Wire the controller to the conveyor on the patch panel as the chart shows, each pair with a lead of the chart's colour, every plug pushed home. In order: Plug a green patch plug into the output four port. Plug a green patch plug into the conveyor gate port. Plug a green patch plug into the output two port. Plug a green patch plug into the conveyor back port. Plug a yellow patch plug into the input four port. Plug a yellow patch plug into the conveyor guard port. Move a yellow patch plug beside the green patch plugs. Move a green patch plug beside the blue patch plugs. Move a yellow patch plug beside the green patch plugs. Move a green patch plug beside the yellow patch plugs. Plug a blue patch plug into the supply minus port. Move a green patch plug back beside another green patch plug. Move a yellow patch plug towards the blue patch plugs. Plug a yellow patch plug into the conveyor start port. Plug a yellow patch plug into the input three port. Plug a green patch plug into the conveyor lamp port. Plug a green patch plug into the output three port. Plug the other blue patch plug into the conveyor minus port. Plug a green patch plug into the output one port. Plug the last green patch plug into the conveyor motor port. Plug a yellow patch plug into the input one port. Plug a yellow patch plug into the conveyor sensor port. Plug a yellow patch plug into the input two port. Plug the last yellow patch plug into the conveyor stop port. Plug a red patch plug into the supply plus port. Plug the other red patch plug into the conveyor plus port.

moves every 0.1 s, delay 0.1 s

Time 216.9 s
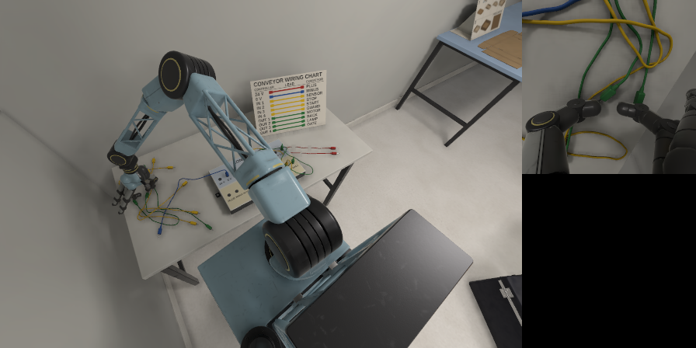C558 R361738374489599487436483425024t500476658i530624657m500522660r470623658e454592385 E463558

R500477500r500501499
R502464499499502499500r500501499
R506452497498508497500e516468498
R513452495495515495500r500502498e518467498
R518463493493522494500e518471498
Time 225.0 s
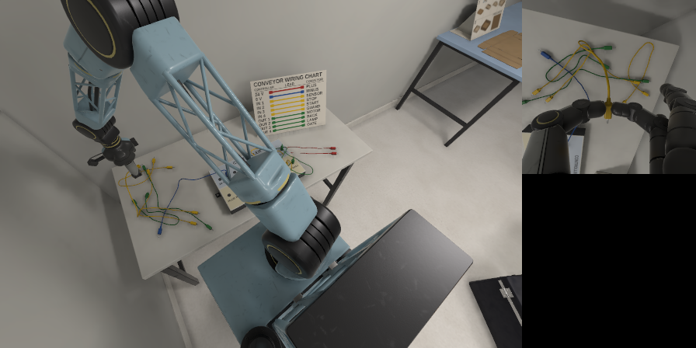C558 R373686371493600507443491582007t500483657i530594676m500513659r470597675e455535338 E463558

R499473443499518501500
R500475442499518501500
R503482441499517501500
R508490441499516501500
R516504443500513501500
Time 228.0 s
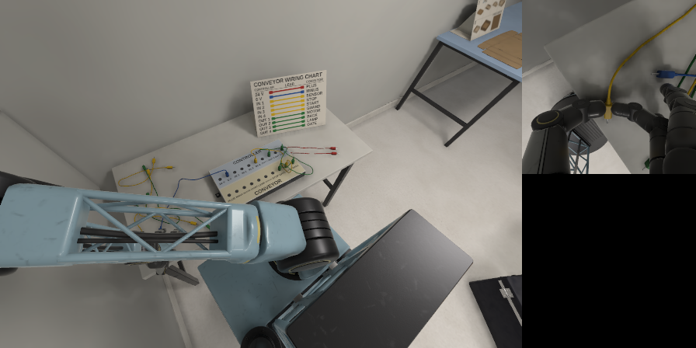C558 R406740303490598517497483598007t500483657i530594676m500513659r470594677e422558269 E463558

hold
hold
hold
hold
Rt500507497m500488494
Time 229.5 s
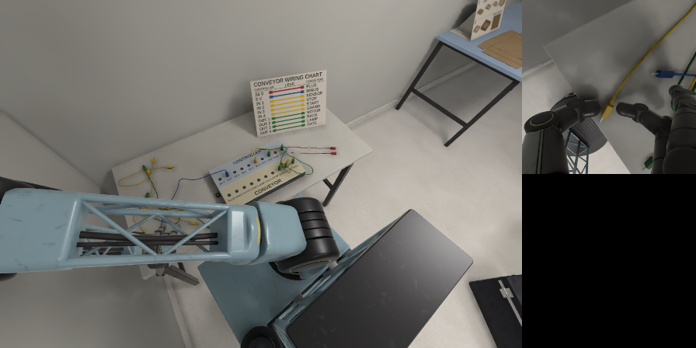C558 R406740303489598518497482598025t500474658i530612667m500523660r470615665e422558269 E463558

Rt500501500i500512491r500509493
hold
Ri500506495r500503497
Rr500502498
Rr500503497
R500498500r500504496
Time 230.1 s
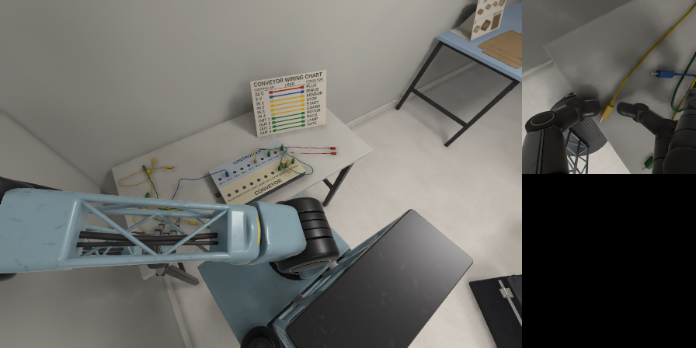C558 R406740303489598518497482598024t500475658i530624657m500522660r470622660e422558269 E463558

R500495500
R500487500
R501477500r500504496
R502465505500497500500
R504455516500492502500
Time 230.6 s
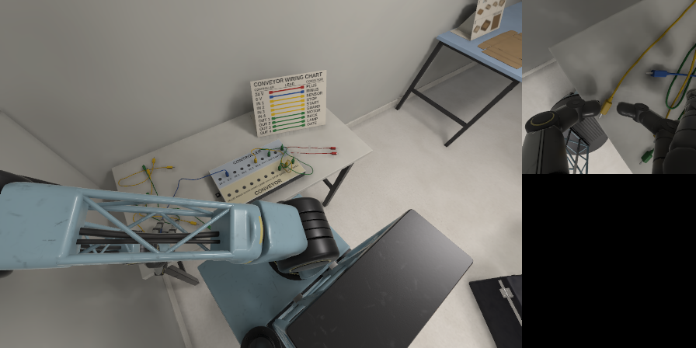C558 R406733303489598517496482598024t500475658i530624657m500522660r470622660e428549270 E463558

R504456528499487504500e530459532
R506468537499483505500e523470543
R507480540499480505500e517480551
R507486541498479506500e512487551
R506489541498480506500e509493546
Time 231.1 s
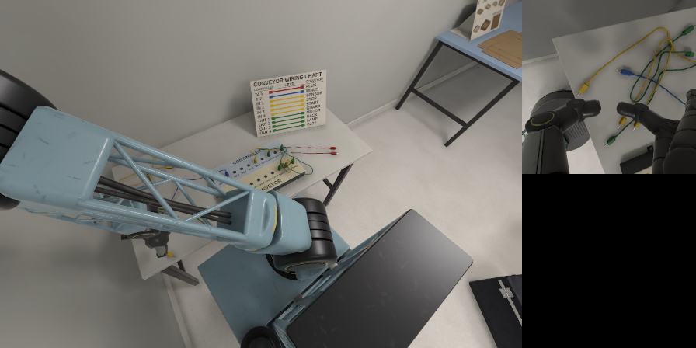C558 R408715319477597512470482594024t500475658i530625657m500522660r470622660e439535291 E463558

R506492541497480506500e506498542
R505495540497481505500e504502537
R506496539496481505500e503504538
R506498533497484504500r500505496e504505538
R505499526497487503500e505504534
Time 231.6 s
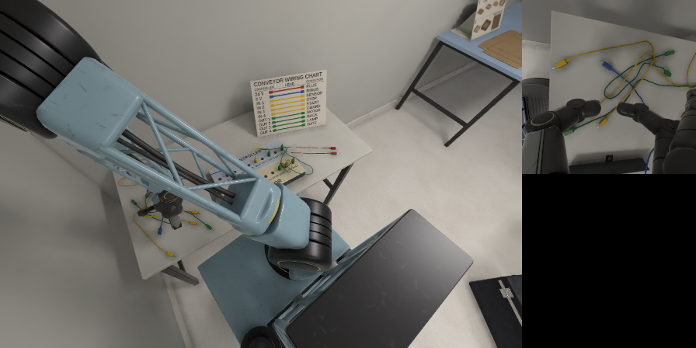C558 R411712339467594497441482578024t500475658i530625657m500522660r470622660e441535311 E463558

R503500515498493502500r500503497e504503521
R501500506
R500500500500500500500
hold
hold
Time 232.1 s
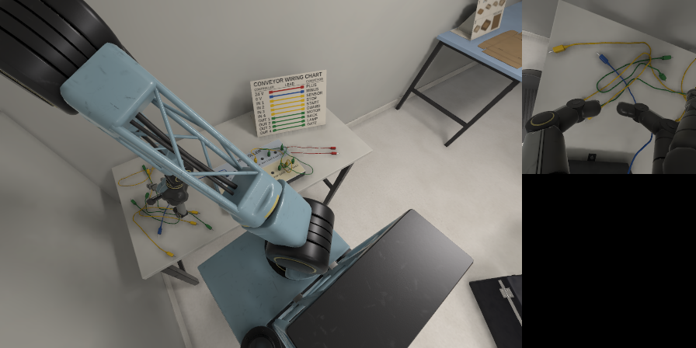C558 R412711344465593492434482573024t500475658i530625657m500522660r470625656e442536316 E463558

hold
R502500501499495501500
R503500502498488502500
R503500503497481502500
R502500503496476502500
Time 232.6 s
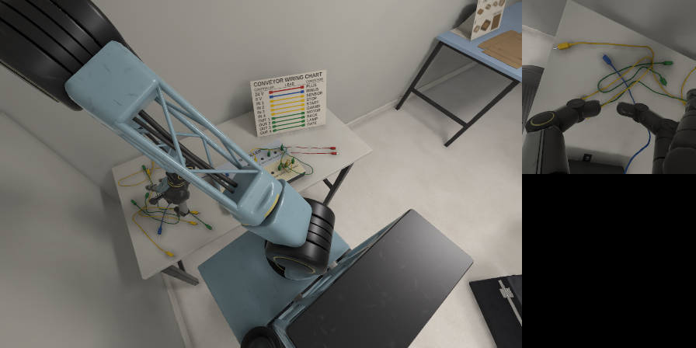C558 R412712344465593485424482562024t500475658i530625657m500522660r470625656e443537321 E463558

R502500502495474502500e498510518
R503500503494473502500
R503500502494473501500
R503500503494473500500
R503500502494473500500
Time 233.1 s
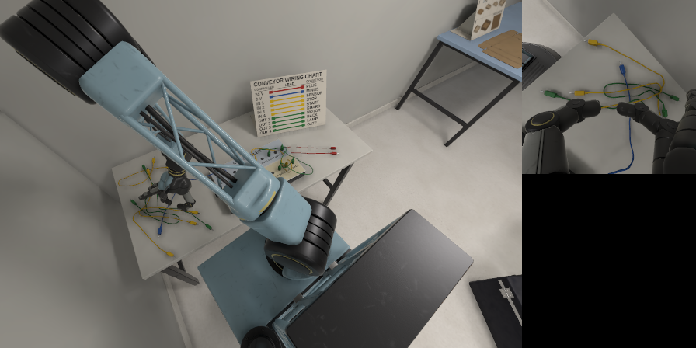C558 R414711345476589462404483521024t500475658i530625657m500522660r470625656e440542328 E463558

R503501502494473499500
R503501502494473499500
R502500502494474498500
R502500502495474498500
R502500502495473497500
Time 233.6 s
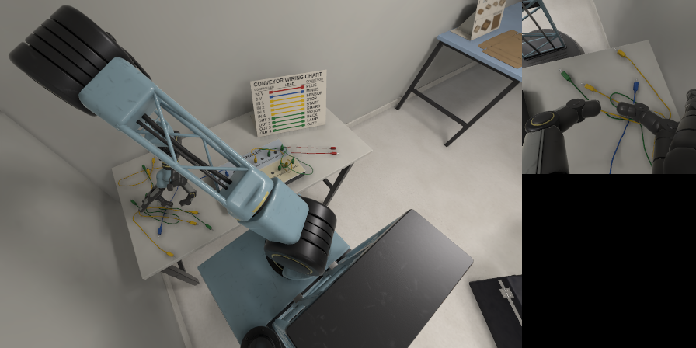C558 R416711346501585447404485475024t500475658i530625657m500522660r470625656e434551329 E463558

R503501501495473497500
R502500502495473496500
R502500502496473496500
R502500501497473495500
R503501501497473495500e478521476
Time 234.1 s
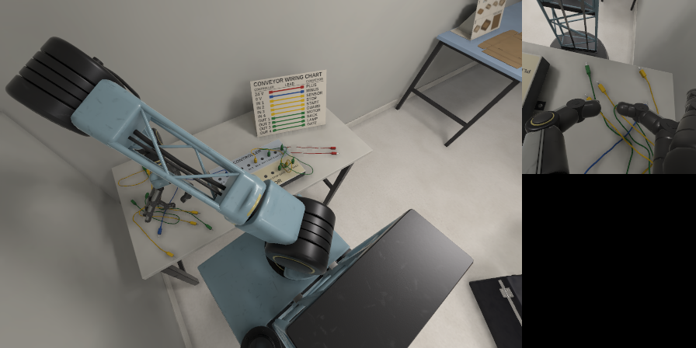C558 R419711347532580449426487434024t500475658i530625657m500522660r470625656e426559325 E463558

R502502501497473495500e473525463
R502504501498473494500e471529454
R503506500499473494500e472532449
R503510501499473494500e474536446
R503516501500474494500e476541444
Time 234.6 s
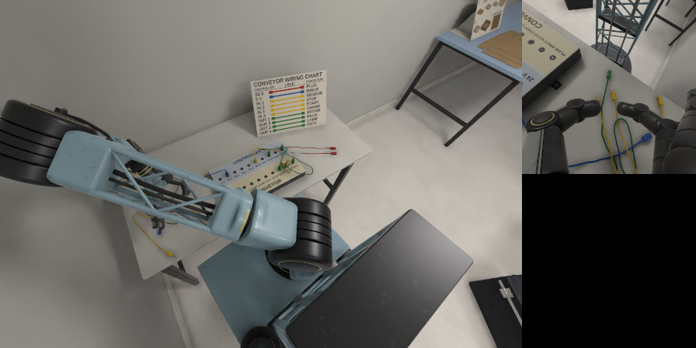C558 R421713348560574468465489407024t500475658i530625657m500522660r470625656e413574303 E463558

R503529501500477495500e478547452
R503540501501480496500
R503542501501488497500e486546477
R501536501501495499500e489545478
R500522500e493532485
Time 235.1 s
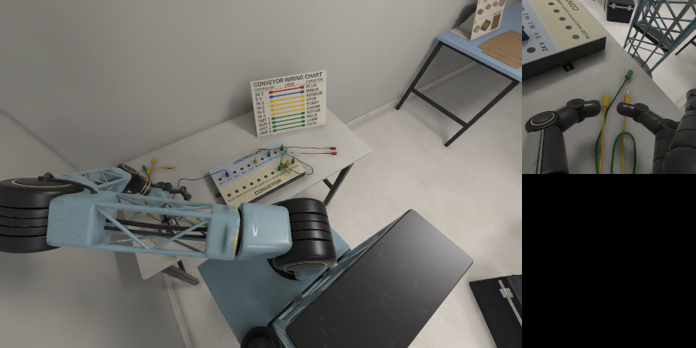C558 R422731349571569486491490401024t500475658i530625657m500522660r470625656e404598286 E463558

R500509499
hold
hold
hold
hold
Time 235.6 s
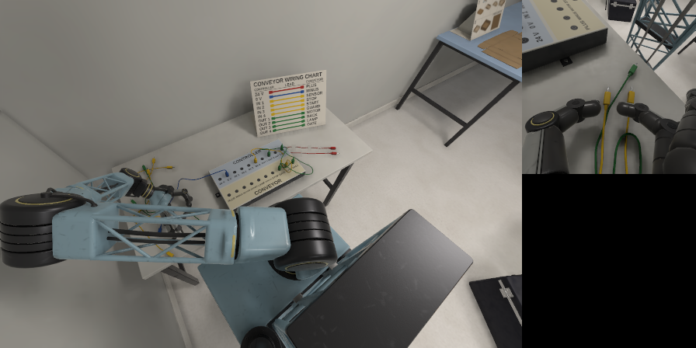C558 R422733349571570487491491401024t500475658i530625657m500522660r470625656e404601284 E463558

R505503501500501500500e499505498
R510506501500503500500e498511498
R513507501500503499500e498512497
R513507502500503499500e498513498
R508507501
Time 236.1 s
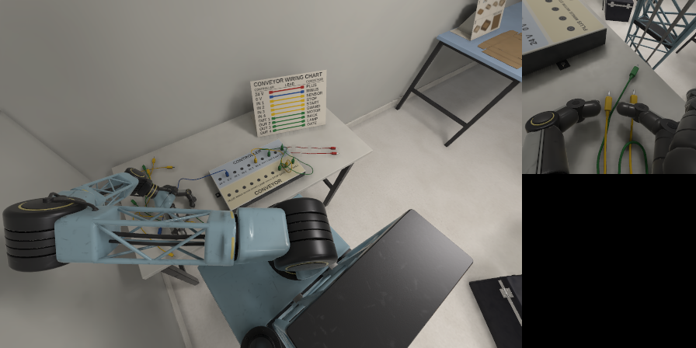C558 R426736349571569484487491401024t500475658i530625657m500522660r470625656e403606283 E463558

R504507502
R502505506
R502503511
R502501517500495500500e499511496
R502500518500490500500e499515484
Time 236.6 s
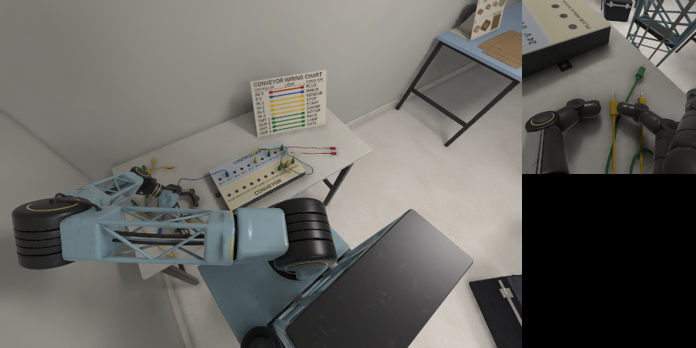C558 R428738354571569485489490401024t500475658i530625657m500522660r470625656e402610284 E463558

R501501506500492500500e500511481
R500502496
R500503495501499500500
R500504498t500502500m500498500
R500505499t500505500m500495500r500499501
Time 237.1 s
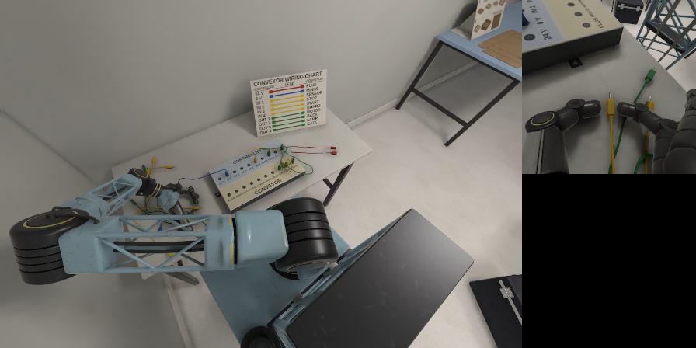C558 R428739355572569491496491401023t500475658i530625657m500522660r470626656e402612279 E463558

R500505500m500495500r500499501
Rt500504500m500495500
Rt500503500m500495500
Rm500495500
Rt500503501m500495500
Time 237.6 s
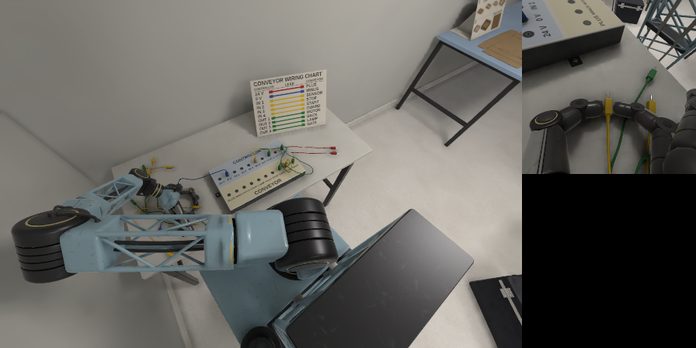C558 R428739355572569490496490401011t500481657i530625657m500515660r470627655e402613280 E463558

Rt500499500m500499499
Rt500504498i500497503m500491495r500495505
Rt500509494i500493506m500483489r500493506
Rt500513492i500493506m500478485
Ri500492506m500480487r500492507
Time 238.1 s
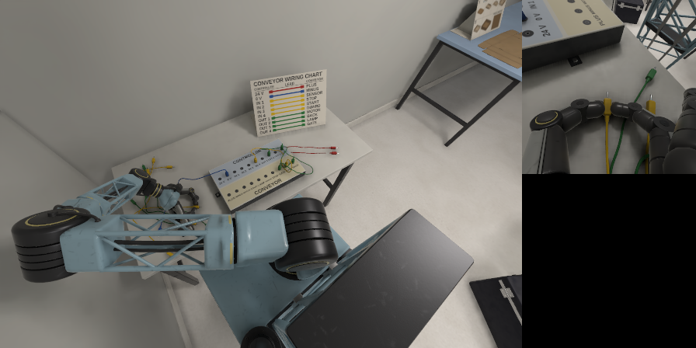C558 R428739355572569490496489401007t500482657i530619661m500512659r470625656e402612280 E463558

Rt500514493i500492506m500479488
R500500500502500500500i500492506
R497490500503500503500i500492505
R493477501504501506500i500492505m500479487r500493506
R487459500504501511500i500492505r500492506e507465474
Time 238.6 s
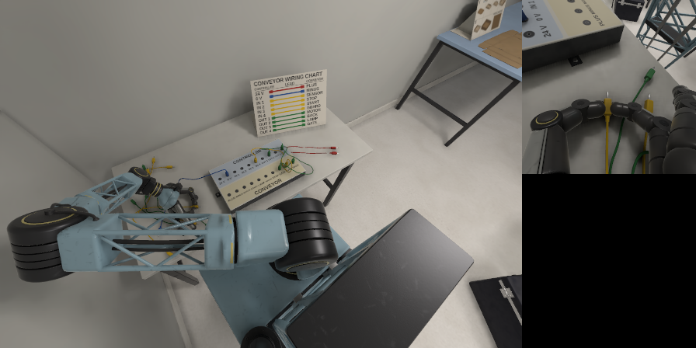C558 R427735355568573490496490401006t500482657i530608670m500512659r470619662e403607279 E463558

R482447501504501514500t500510495i500492505m500483491r500492506e511453473
R475442499504501514500t500507497i500492505m500488494r500492506
R472443499504501513500t500505497i500493503m500491495r500492505
R469445498503501512500t500506496i500497501m500489494r500492505
R467445497503501512500i500499500r500492505
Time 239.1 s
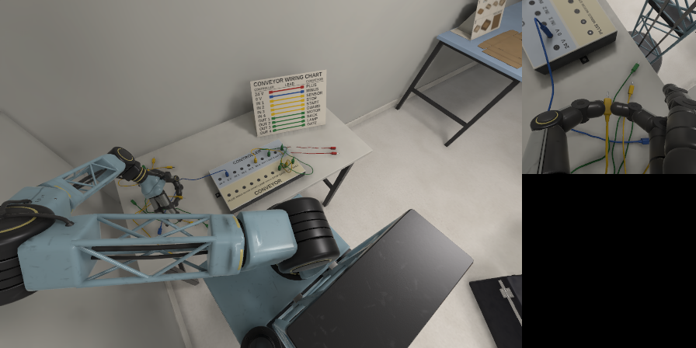C558 R413707354548588495496496400007t500482657i530597676m500512660r470607670e411580268 E463558

R467445497503500512500t500506497i500497501m500490495r500492505
R468445497503500512500i500497501r500494503
R472443496502500511500t500507497m500489494r500497501
R479441496502500511500r500499500
R491439494502500510500t500508496m500487493r500497501
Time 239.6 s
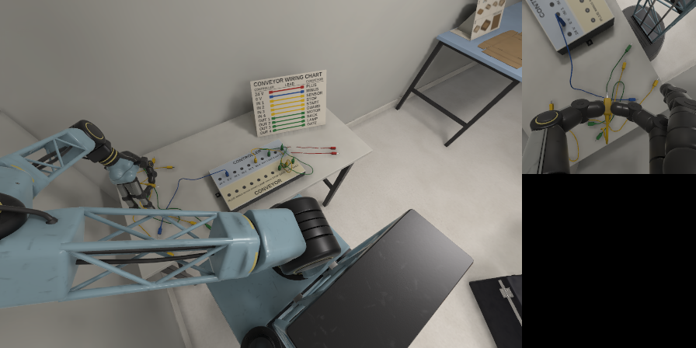C558 R398678352528596499496500400007t500482657i530594676m500512660r470599674e424557262 E463558

R503437492501500509500m500488493r500495502
R511438491500500507500t500507496m500489494
R515439492500500507500t500508496m500487493
R517439491500500506500t500510495m500485491
R518438491500500506500t500511494m500483490
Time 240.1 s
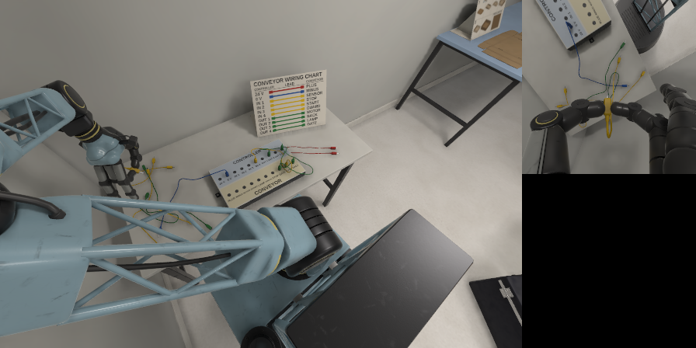C558 R402646348514599500496501400007t500482657i530594676m500512660r470595676e447533255 E463558

R517438492500500507500t500512493m500481488
R516441494500500507500t500513492m500478486
R513451496500500506500e545472500
R508464498500500505500t500515492e534480502
R504481500e517490501
